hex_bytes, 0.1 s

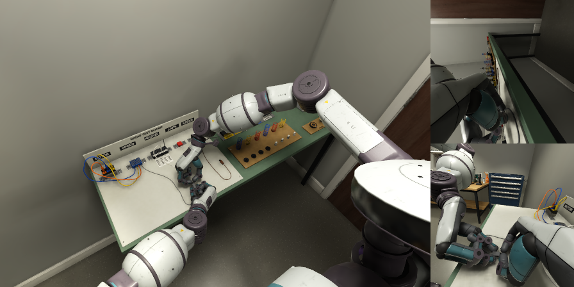R -57 928 564, 20 89 -41, -89 0 -45, 0, tips 24 44 133, 28 68 135, 9 54 84. L -38 927 535, -50 49 71, -80 6 -60, 0, tips 21 -45 153, 24 -71 155, 9 -54 83. Base. Camera 1769, 4 76 65, 100 -5 0

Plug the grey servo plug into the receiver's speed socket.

800800800800800800FFF800800800800800800800800800800800800800800800FFE800800800800800800800800800800800800
